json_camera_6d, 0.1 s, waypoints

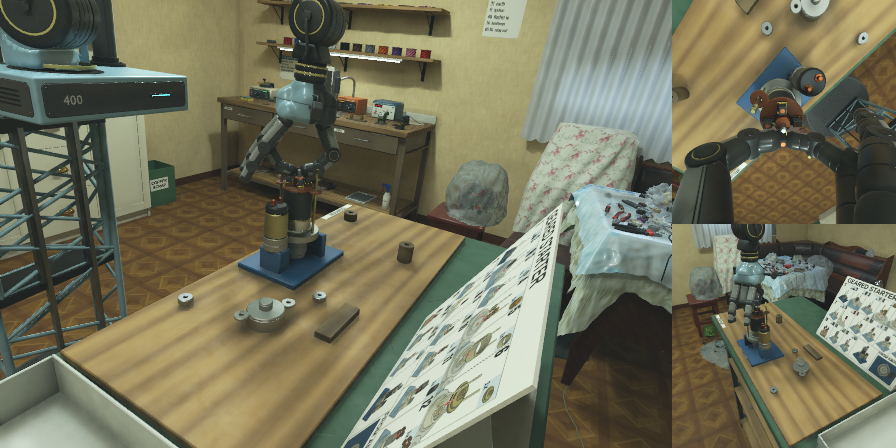R -77 -98 809, -17 92 36, -97 -8 -24, 4, tips 0 -16 157, 30 99 175, 0 11 159, -30 99 175. Base. Camera 426, 10 -92 -38
{"arm": {"position": [-0.077, -0.098, 0.809], "rotation": [0.192, 0.393, -0.899, -0.967, -0.080, -0.242], "gripper": 0.004, "thumb": [0.000, -0.016, 0.157], "index": [0.030, 0.099, 0.175], "middle": [0.000, 0.011, 0.159], "ring": [-0.030, 0.099, 0.175]}, "base": [0.000, 0.000, 0.000]}

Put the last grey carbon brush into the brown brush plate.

{"arm": {"position": [-0.077, -0.096, 0.810], "rotation": [0.282, 0.394, -0.875, -0.945, -0.044, -0.325], "gripper": 0.000, "thumb": [0.000, -0.011, 0.154], "index": [0.030, 0.099, 0.175], "middle": [0.000, 0.001, 0.154], "ring": [-0.030, 0.099, 0.175]}, "base": [0.000, 0.000, 0.000]}
